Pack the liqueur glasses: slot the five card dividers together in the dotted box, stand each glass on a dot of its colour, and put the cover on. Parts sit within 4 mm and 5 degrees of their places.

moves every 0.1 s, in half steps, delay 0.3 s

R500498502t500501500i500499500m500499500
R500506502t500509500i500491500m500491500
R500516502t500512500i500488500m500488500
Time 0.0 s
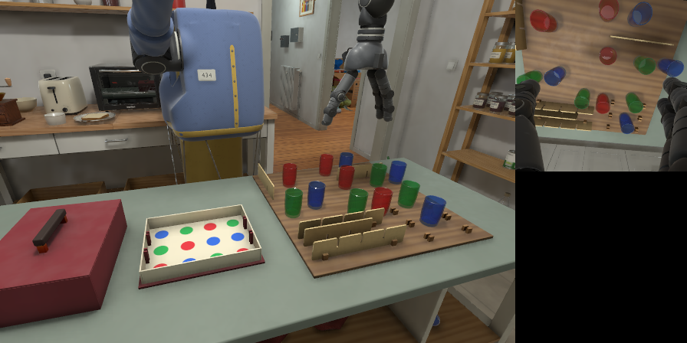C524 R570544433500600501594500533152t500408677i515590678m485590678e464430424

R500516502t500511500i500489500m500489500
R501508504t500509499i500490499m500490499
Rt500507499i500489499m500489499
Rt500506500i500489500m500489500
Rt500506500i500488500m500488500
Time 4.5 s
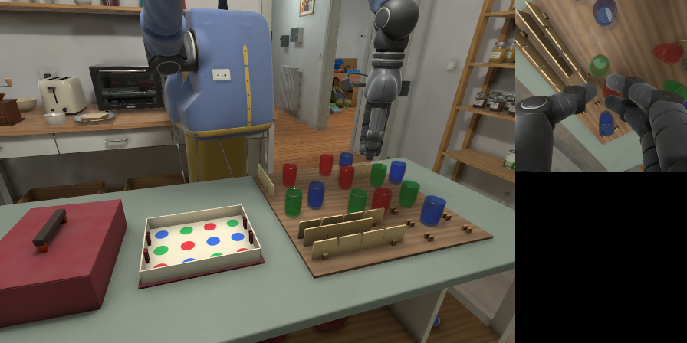C524 R568557400500600501532500595010t500483676i515516678m485516678e467429418

R465512430498464500500e473538465
R465516428498464500500e472548459
R465518430500464500500e477546464
R469530438500466500500e482548467
R473544447498468500500e488554466
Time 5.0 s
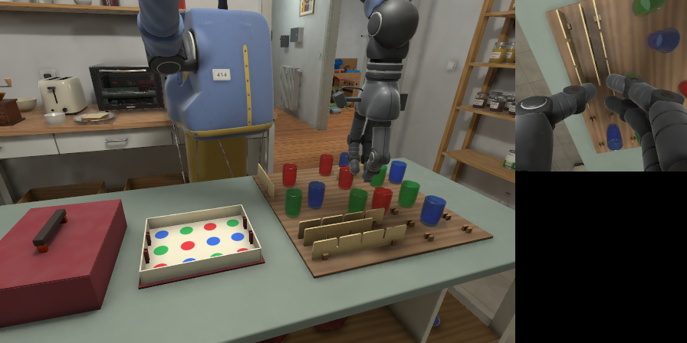C524 R559561380500600500499500600010t500483676i515516678m485516678e460432413

R482546465498476500500e490558467
R492540485e496550474
R497526497
hold
R501498504
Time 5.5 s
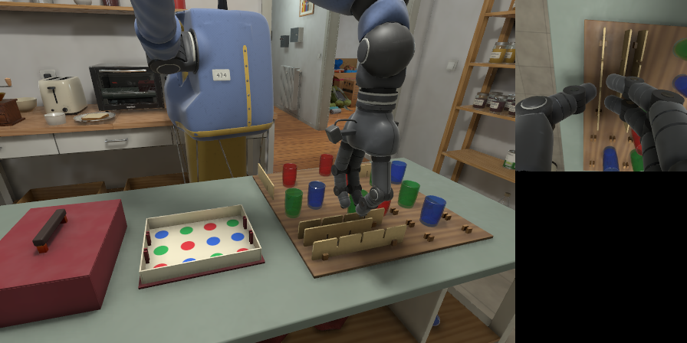C524 R551572365500600501472499596010t500483676i515516678m485516678e454445404

hold
hold
hold
hold
R503498503
hold
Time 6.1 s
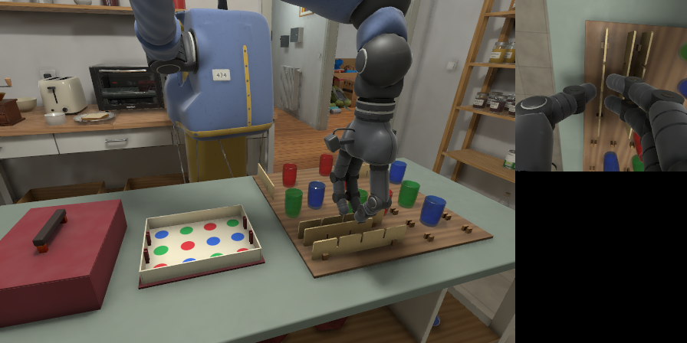C524 R551574365500600500472500596010t500483676i515516678m485516678e454448402

hold
hold
R501512506
R500528508
R500534508498502500500
R501530504
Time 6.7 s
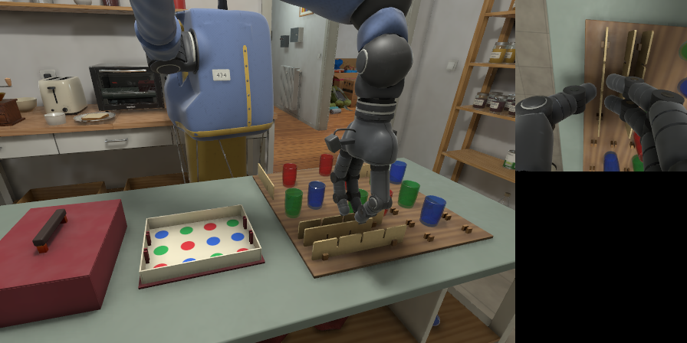C524 R551574365500600500472500596010t500483676i515516678m485516678e454448402

R503526503
R501524504
R500522502
R500520502
R500520502
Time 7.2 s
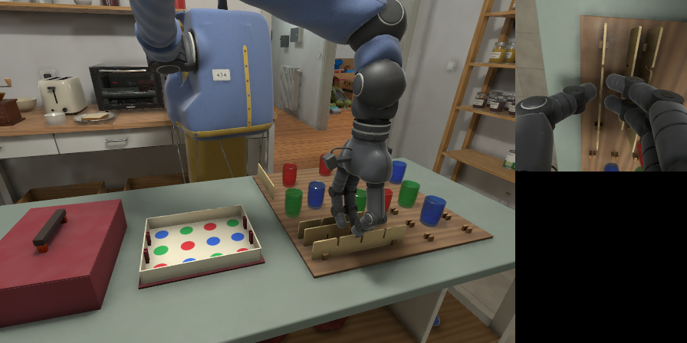C524 R552583366500600500473500596010t500483676i515516678m485516678e455453400

R500518502
R500510502
R501502504
hold
hold
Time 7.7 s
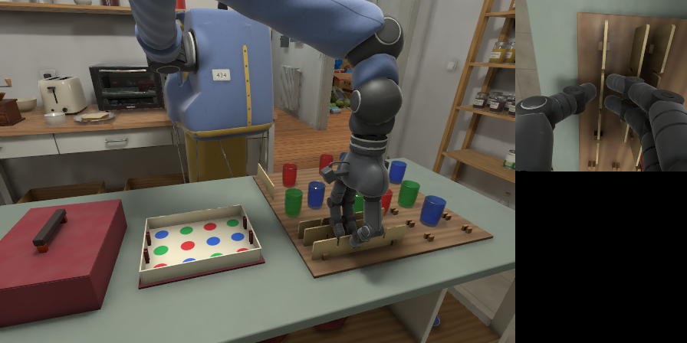C524 R551589366500600500473500596010t500483676i515516678m485516678e456457399

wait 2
Rt500504501i500495500m500495500
hold
Rt500504501i500494500m500494500
Rt500506500i500494500m500494500
Rt500502499i500499499m500499499
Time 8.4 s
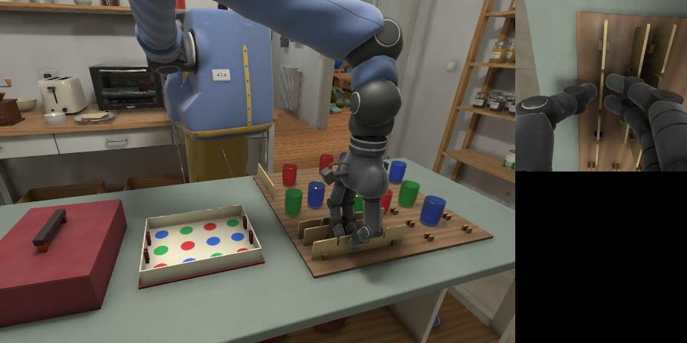C524 R551590366500600500473500596007t500484677i515514678m485514678e456458399

Rt500506497i500496498m500496498
Rt500511494i500492496m500492496
Rt500514493i500490495m500490495
hold
R500488502t500512495i500490496m500490496
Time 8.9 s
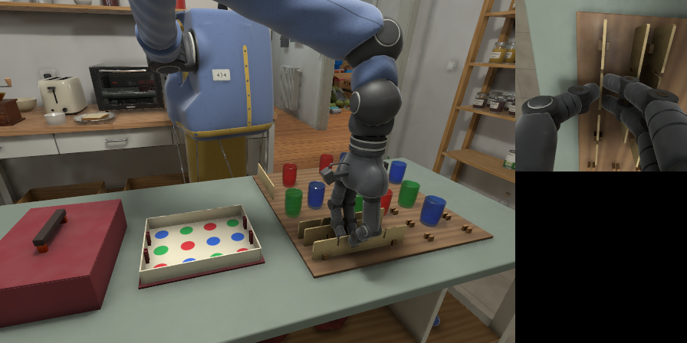C524 R551590366500600500473500596000t500488677i515510678m485510678e456458399

R500470502
R499456502
R497452503e496476509
R478448503e479470507
R447440502e448462504
R417450503e419466498
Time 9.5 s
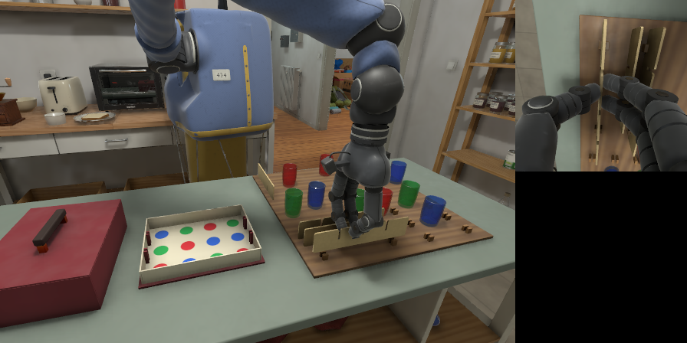C524 R551583366500600500473500596000t500489676i515509678m485509678e455455400

R400470501e406478495
R393490501502498500500e404490494
R391498501e396512486
R391498501e391526483
R391498501e395520492
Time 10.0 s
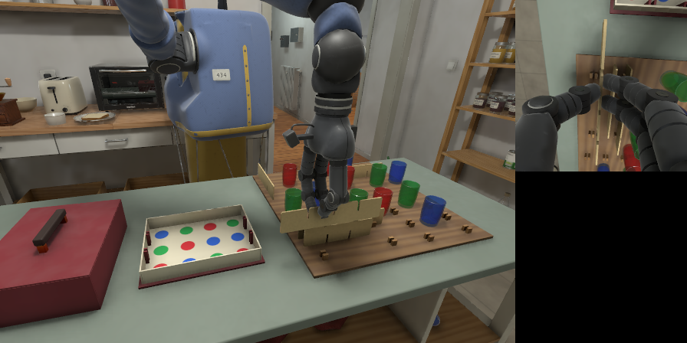C524 R532572366501600499473501596000t500489676i515509678m485509678e437445401

R392498503
R392496503500498502500
R390496503
R391496501e408502518
R393502501e410506519
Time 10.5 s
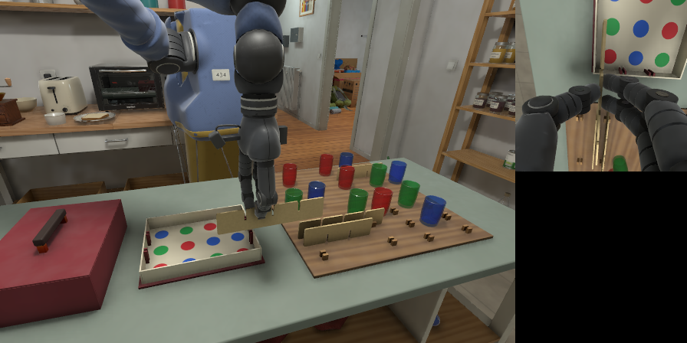C524 R501573366501600500472501596000t500489676i515509678m485509678e406447399

R396512502e412516519
R417524503e429530511
R449532502e453550495
R480526501e476550487
hold
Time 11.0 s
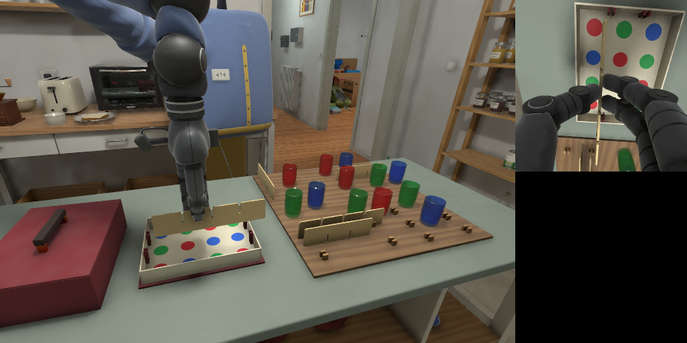C524 R472575365501600500471500596000t500489676i515509678m485509678e379449404

hold
hold
hold
hold
R500500502
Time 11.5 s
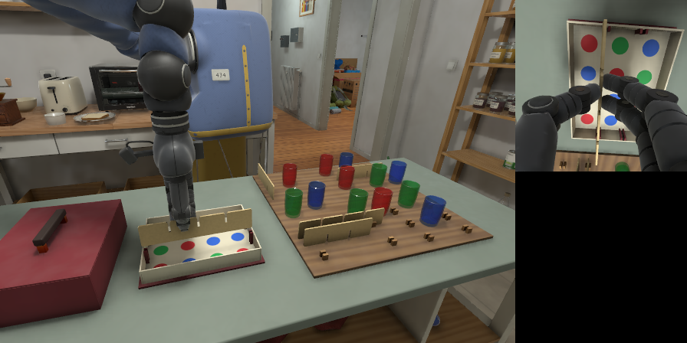C524 R468579365500600500471500596000t500489676i515509678m485509678e372456403

R501502504502500501500
R503504505
R503506505502502501500
R503506505502502501500
R503508503502500501500
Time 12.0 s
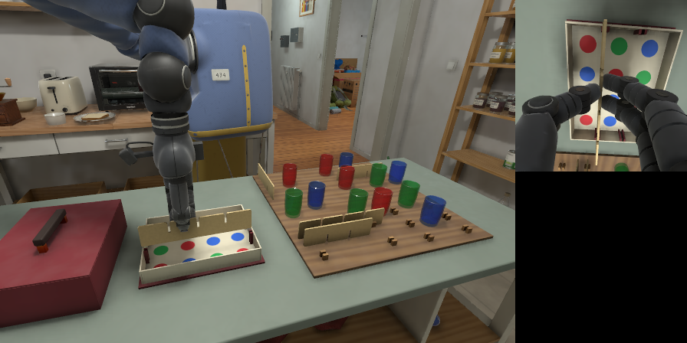C524 R467580365500600501471499596000t500489676i515509678m485509678e373456403

R500508502
R500508502
R500508502
R500508502
R500508502
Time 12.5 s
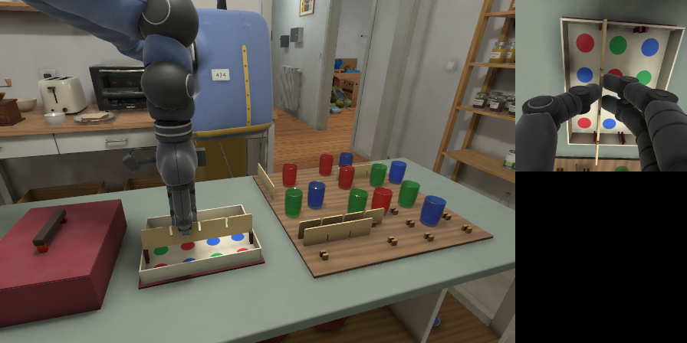C524 R468583366499600503472497596000t500489676i515509678m485509678e375458402

R501506504
R501506504
R500508502
R500508502
R500508502
